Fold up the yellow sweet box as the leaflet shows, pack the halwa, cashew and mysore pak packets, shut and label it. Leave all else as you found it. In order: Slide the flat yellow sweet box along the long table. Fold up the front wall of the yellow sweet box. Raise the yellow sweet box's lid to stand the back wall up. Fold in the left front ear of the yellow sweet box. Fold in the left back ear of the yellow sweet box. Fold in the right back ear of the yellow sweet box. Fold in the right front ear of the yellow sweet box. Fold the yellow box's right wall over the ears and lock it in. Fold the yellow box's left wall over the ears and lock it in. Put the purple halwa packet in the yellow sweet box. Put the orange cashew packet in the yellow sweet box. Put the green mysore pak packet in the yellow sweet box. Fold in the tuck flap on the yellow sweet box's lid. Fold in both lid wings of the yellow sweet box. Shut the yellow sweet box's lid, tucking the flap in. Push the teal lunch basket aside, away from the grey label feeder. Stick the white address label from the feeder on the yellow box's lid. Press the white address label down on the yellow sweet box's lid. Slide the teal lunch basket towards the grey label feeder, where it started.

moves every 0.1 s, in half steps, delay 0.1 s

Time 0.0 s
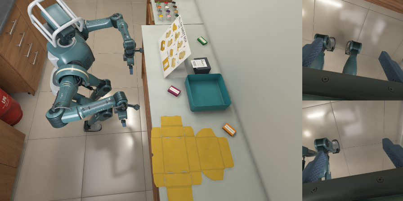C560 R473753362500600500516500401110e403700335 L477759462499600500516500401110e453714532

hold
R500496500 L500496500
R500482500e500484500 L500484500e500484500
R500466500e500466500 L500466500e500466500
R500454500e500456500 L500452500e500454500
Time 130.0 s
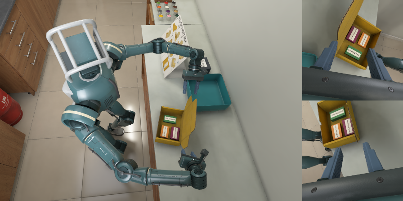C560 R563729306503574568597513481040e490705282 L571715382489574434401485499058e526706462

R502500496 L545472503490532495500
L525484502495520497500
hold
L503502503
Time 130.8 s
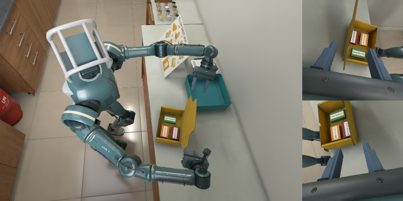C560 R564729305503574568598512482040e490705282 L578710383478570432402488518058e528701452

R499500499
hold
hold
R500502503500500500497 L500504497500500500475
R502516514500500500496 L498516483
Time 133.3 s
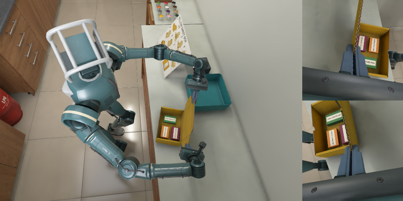C560 R564741317504574568598512482002e489715282 L572722370501570428403519517002e526713460

L487506503489504443500
L488508505489504443500e472526565
L488510505491504444500e471526558
L488510505491502444500
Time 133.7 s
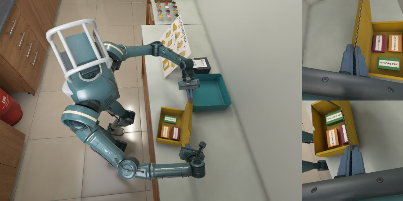C560 R565741317504574568598512482002e489714282 L570724371525560424417554515002e521719473

L488512505491502444500
L491512505491502444500
L493514504491502444500
L496514504491502444500
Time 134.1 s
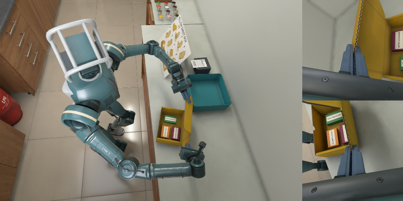C560 R565741317504574568598512482002e489714281 L568726371546539420446584510002e514727482

L496514504491502444500
L497514503491502444500
L497514503491502444500
L499514501491502444500
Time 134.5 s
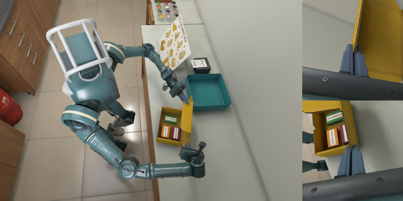C560 R565741317504574568598512482002e489714281 L567729372556511418484599502002e506740484

L499514501491502444500
L500514500492500443500
L500514500492500443500
L503512500492500451500
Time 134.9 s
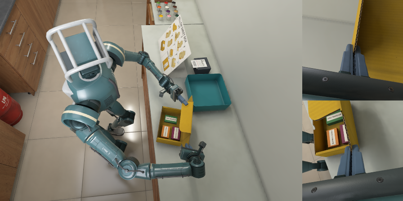C560 R565741317504574568598512481002e489715281 L567732372554482418524597495002e496756479

L500500500498500491500
L499488501508500536500
L499482501511500557500
L500482503511500560500e556406536
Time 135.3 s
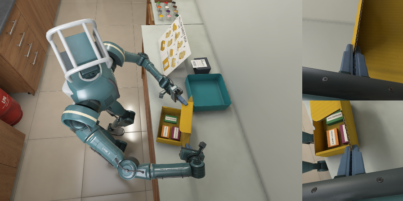C560 R565741317504573568598512481002e489715281 L566731371556493418510600498002e500749482

L501482501510500563500e554404524
L504484502510500563500e549406513
L506484500510500563500e543416500
L504486502509500559500e535432491
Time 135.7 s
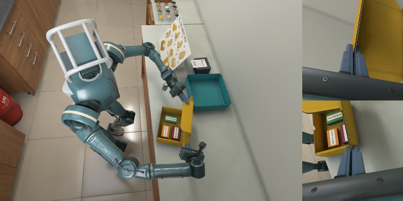C560 R565741317504573568597512481002e489715281 L567727372551526418464593507002e511729485

L501492501506498534500e519462491
L500498500502500511500
hold
hold
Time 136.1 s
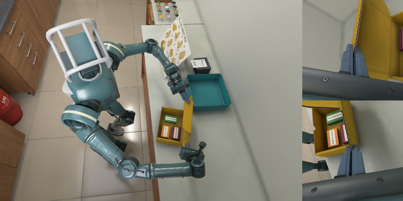C560 R565741317504573568597512481002e489714282 L567726372546536419450586509002e514725484

L499500501500500500534
hold
L500500500
hold
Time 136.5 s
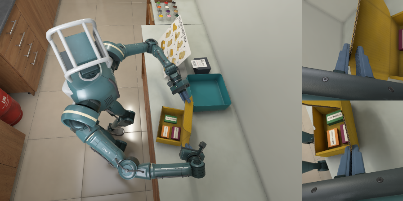C560 R565741317504573568597512481002e489714282 L567726372547536419450586509023e513725484

hold
hold
L497498505
L483486529
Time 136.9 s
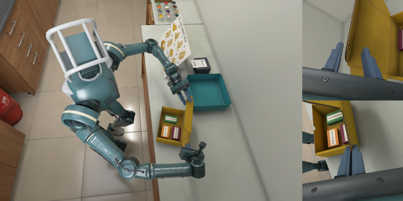C560 R565741317504573568597512481002e489714282 L567726372546536419450586509036e513724484

L470476553501500501500
L471476566502500509500
L482482564505500517500
L505498554508500536500
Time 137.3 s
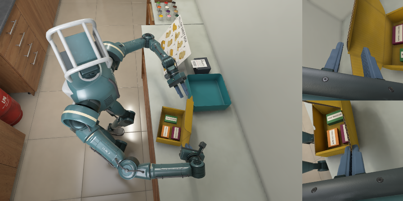C560 R565741317504573568597512481002e489714282 L562721385544540420445582511036e506719495

L526510544511498552500
L535516536514498557500
L535516536513500560500
L533516537513500560500
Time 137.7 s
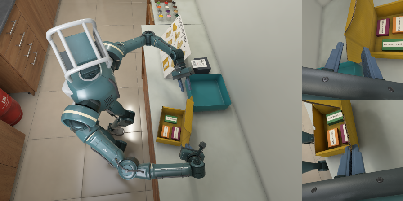C560 R565741317504573568597512481002e489714282 L568724394524562425417553517036e511715491

L532514536513498560500
L533516525515498559500
L535520512515498559500
L530530495514500555500
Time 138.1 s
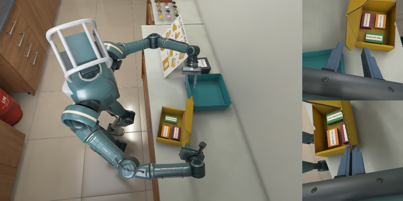C560 R565741317504573568597512481002e489714281 L575727399494573432402510519036e520711477

L524536482510498545500
L508546466507498526500
L495550459
L490550461e502522490
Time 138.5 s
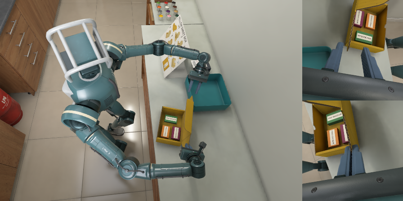C560 R565741317504573568597512481002e489714282 L577736392478574436403488519036e525712464

L489540467e499514499
L493524480
hold
L501500501500500500500
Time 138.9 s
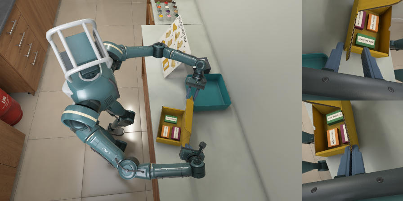C560 R565741317504573568597512481002e489714282 L575742388479574436402488519036e525714464

hold
hold
L501500499500500500464
hold
